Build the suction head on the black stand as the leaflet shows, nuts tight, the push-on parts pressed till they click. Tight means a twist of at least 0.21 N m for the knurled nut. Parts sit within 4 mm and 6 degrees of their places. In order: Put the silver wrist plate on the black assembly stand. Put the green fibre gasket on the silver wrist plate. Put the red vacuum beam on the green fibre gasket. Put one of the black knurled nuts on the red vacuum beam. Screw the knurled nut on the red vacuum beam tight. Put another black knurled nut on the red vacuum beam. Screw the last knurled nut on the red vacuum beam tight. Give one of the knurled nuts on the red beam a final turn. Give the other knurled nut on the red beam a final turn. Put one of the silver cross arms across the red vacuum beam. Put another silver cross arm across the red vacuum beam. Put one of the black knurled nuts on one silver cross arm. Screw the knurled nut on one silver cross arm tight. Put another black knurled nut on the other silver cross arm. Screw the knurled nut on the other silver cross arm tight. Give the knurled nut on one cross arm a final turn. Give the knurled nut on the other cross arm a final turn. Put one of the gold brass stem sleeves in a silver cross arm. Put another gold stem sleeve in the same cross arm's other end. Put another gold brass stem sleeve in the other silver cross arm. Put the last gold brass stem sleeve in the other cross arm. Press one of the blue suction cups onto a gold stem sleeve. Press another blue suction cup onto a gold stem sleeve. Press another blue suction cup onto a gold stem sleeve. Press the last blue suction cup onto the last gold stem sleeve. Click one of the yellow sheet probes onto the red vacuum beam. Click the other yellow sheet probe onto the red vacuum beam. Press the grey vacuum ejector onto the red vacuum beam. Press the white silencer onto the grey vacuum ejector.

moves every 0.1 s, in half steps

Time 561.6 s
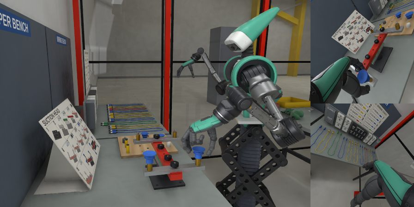C512 R561541704500600500402499519096t515488623i521606624m504606625r487607622l472604602e631560687 L537580434494600499595506469050t515486624i523421625m506420625r490459563l478460557e626572460

Lr500500502
Lr500500502l500500502
hold
Lr500501501l501500501
Lr500501501l501501501
L500494500t500503500i500497500m500498500
L500476500
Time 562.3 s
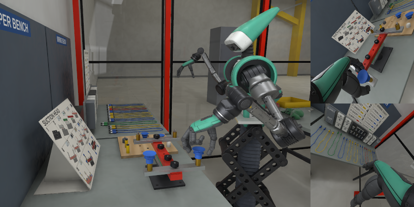C512 R561541704500600500402499519096t515488623i521606624m504606625r487607622l472604602e631560687 L537579434494600499595505469053t515487624i523419625m506419625r490460566l479461560e626572460

L498458509
L489452542
L481456577
L476470599500500497500
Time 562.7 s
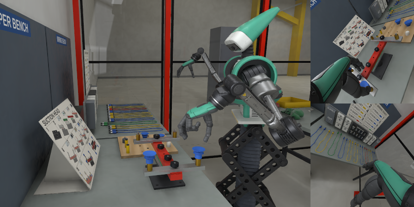C512 R561541704500600500402499519096t515488623i521606624m504606625r487607622l472604602e631560687 L534570445494600498595505469056t515488624i523418625m506418625r490460566l479461560e623571458

L475486606
L472496609
L472502609501500498500
L472506609
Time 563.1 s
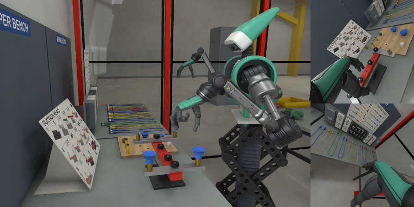C512 R561541704500600500402499519096t515488623i521606624m504606625r487607622l472604602e631560687 L529570468496600498595503469056t515489624i523418625m506418625r490460566l479461560e621571458

L474508608501500498500
L472510609e474482484
L472512609503500500500e465476479
L474516608
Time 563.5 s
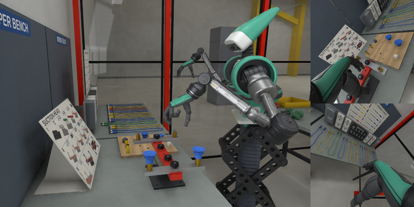C512 R561541704500600500402499519096t515488623i521606624m504606625r487607622l472604602e631560687 L524572489497600498595502469056t515489624i523418625m506418625r490460566l479461560e615567455

L472518606501500498500
L471520608
L472524606
L474526601503500500500e423456493
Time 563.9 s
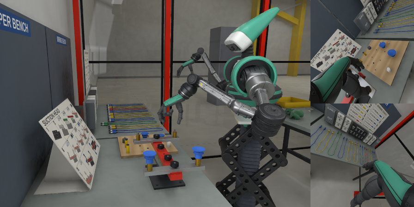C512 R561541704500600501402499519096t515488623i521606624m504606625r487607622l472604602e631560687 L519577514499600498595501469056t515489624i523418625m506418625r490460566l479461560e601557450

L475528593e422506526
L474532595503500500500e423552556
L473538602e425570573
L473544602
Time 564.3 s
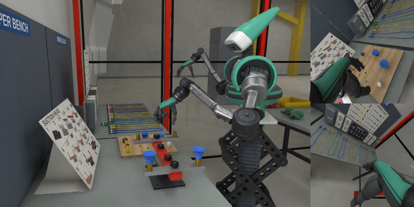C512 R561541704500600501402499519096t515488623i521606624m504606625r487607622l472604602e631560687 L514584535500600499595500469056t515489624i523418625m506418625r490460566l479461560e585563459

L473552599501500498500
L476560589
L481570577
L488568552
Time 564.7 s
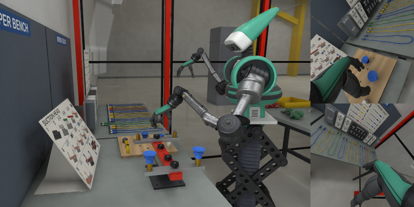C512 R561541704500600500402499519096t515488623i521606624m504606625r487607622l472604602e631560687 L510598552501600499595499469056t515489624i523418625m506418625r490460566l479461560e576574475

L493556528
L496534507
L499514502
hold
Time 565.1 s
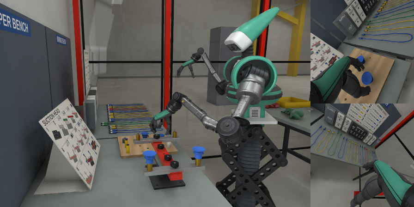C512 R561541704500600500402499519096t515488623i521606624m504606625r487607622l472604602e631560687 L509604554500600500595500470056t515489624i523418625m506418625r490460566l479461560e577577477

hold
hold
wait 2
L500512500
L500526500
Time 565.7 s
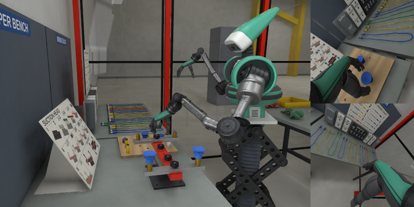C512 R561541704500600500402499519096t515488623i521606624m504606625r487607622l472604602e631560687 L509605555500600500595500469056t515489624i523418625m506418625r490460566l479461560e577577477

L500532500
L500528500
L500518500
hold
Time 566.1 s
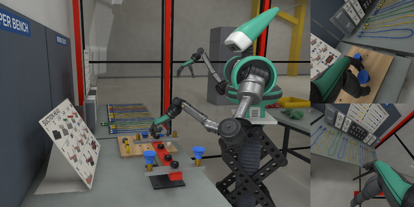C512 R561541704500600500402499519096t515488623i521606624m504606625r487607622l472604602e631560687 L509610555500600500595500469056t515489624i523418625m506418625r490460566l479461560e579578477

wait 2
Lt500493500i500506500m500505500
L501500498502502501500t500488500i500511500m500511500
Lt500488500i500512500m500511500
L500500500500500500500t500490500i500511500m500511500
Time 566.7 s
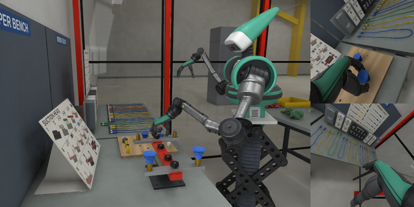C512 R561541704500600500402499519096t515488623i521606624m504606625r487607622l472604602e631560687 L509610555500600500595500469039t515480624i524426625m506426625r490460566l479461560e580578477

Lt500499500i500501500m500501500
Lt500493498i500503499m500502499r500500498l500500498
L500496497t501485496i499506498m500504498r500500497
L498480490t502483496i499508498m500507498r500500497l501500497
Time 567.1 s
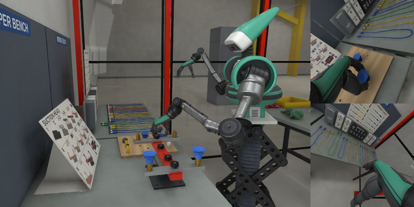C512 R561541704500600500402499519096t515488623i521606624m504606625r487607622l472604602e631560687 L509610554500600500595500469029t515474623i524430625m506431624r490460564l479461558e579578477

L491460480t502483496i499511498m500508498r500500497
L481444456r500500497l501499497
L471434435499500502500i499512498m499508498r500500497
L465434420i498512497r500500497l500500498
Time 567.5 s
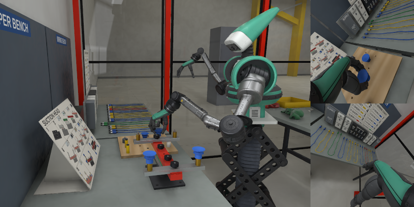C512 R561541704500600500402499519096t515488623i521606624m504606625r487607622l472604602e631560687 L505600546499600500595501469027t515474624i524431626m506433624r490460560l479460555e578573472

L463438416500500503500r500499497l500500498
L462442414500500503500
L463444413497500503500
L461444411t502482495i499511497r499499498l500499498
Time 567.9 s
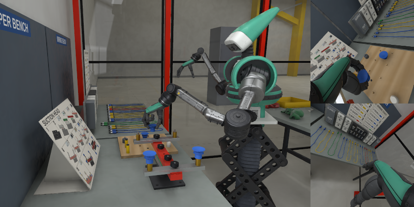C512 R561541704499600500402499519096t515488623i521606624m504606625r487607622l472604602e631560687 L497587528497600499595502469027t515474624i523431625m506433624r490459558l479460553e579564463

L460446410499500502500
L461450409500500503500
L461454409499500504500r500498499l500499499e507460472
L460462407
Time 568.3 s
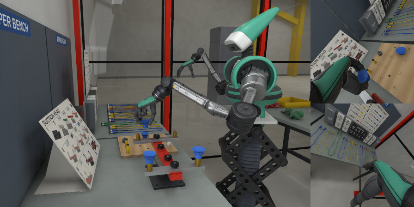C512 R561541704500600500402499519096t515488623i521606624m504606625r487607622l472604602e631560687 L489578511496600499595504469027t515474624i524431625m506433624r490458556l478459551e580556457

L460472410
L469492431499500502500
L481510454
L491514477499498502500
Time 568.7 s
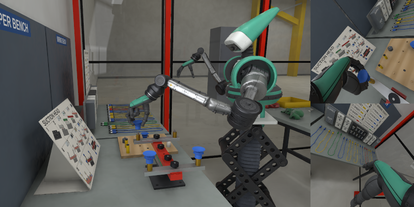C512 R561541704500600500402499519096t515488623i521606624m504606625r487607622l472604602e631560687 L481575494495600498595505469027t515474624i524431625m506433624r490457556l478458551e580553455

hold
hold
hold
hold
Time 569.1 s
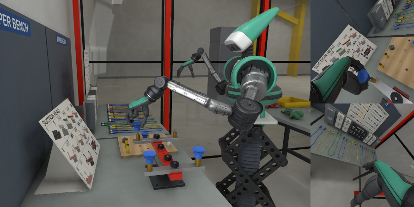C512 R561541704500600500402499519096t515488623i521606624m504606625r487607622l472604602e631560687 L481575493494600498595505469027t515474624i524431625m506433624r490457556l478458551e581553455

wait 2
L502500501
L503502503503502500500
L506504502
L507504504503500500500
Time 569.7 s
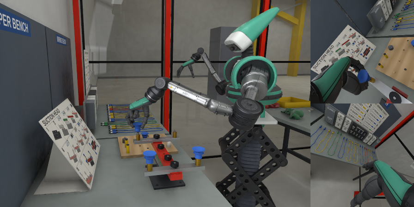C512 R561541704500600500402499519096t515488623i521606624m504606625r487607622l472604602e631560687 L482576494494600499595505469027t515474624i524431625m506433624r490457556l478458551e581553455

L505504504503500500500
L502504501
L500506500
L500504500
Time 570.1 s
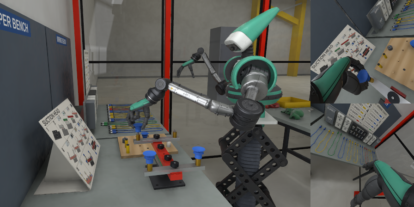C512 R561541704500600500402499519096t515488623i521606624m504606625r487607622l472604602e631560687 L482577494494600500595505469027t515474624i524431625m506433624r490457556l478458551e582553454

L500504500
L500504500
L500506500
L500506500
